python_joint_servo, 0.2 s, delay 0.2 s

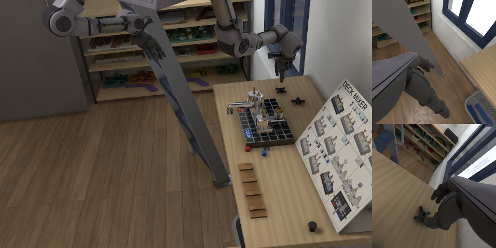R joints 18 -7 64 22 -57 -54, 538 -127 84, 0 0 -100, 69 72 0, 46, tips 15 16 125, 23 78 125, 5 77 125, -11 40 66, -27 38 59. L joints -61 5 139 3 -49 58, 158 250 219, 9 -53 -84, -70 -63 33, 96, tips 15 12 123, 26 -105 124, 5 -106 125, -16 -106 122, -40 -102 103. Torso joints 734. Base. Camera -725 -999 867, 52 65 -56, 74 -67 -10
right.servo_j([0.319, -0.128, 1.111, 0.387, -0.992, -0.937])
right.gripper.move(0.046)
right.move_thumb(0.015, 0.016, 0.125)
right.move_index(0.023, 0.078, 0.125)
right.move_middle(0.005, 0.077, 0.125)
right.move_ring(-0.011, 0.040, 0.066)
right.move_little(-0.027, 0.038, 0.059)
left.servo_j([-1.057, 0.083, 2.434, 0.059, -0.855, 1.017])
left.gripper.move(0.096)
left.move_thumb(0.015, 0.012, 0.123)
left.move_index(0.026, -0.105, 0.124)
left.move_middle(0.005, -0.106, 0.125)
left.move_ring(-0.016, -0.106, 0.122)
left.move_little(-0.040, -0.102, 0.103)
torso.move(0.734)
base.move(0.000, 0.000, 0.000)

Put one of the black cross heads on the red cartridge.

right.servo_j([0.406, -0.111, 0.844, 0.465, -0.828, -1.032])
right.gripper.move(0.052)
right.move_thumb(0.015, 0.013, 0.125)
right.move_index(0.023, 0.081, 0.125)
right.move_middle(0.005, 0.080, 0.125)
